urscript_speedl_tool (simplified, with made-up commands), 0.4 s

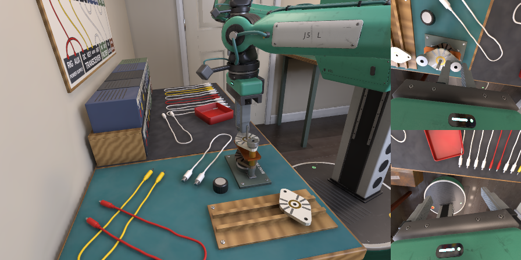R 153 140 872, 0 100 0, -43 0 90, 110. L 98 248 498, 1 100 0, -15 0 99, 23. Base. Camera 359, -3 46 89, 100 7 0

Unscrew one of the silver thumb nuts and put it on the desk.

right: speedl(in_tool([0.000, 0.000, 0.000, 0.00, 0.00, 0.00]), a=5)
right: rq_move(0)
left: speedl(in_tool([0.000, 0.000, -0.001, -0.01, 0.00, -2.08]), a=5)
left: rq_move(222)
set_base([0.000, 0.000, 0.000])
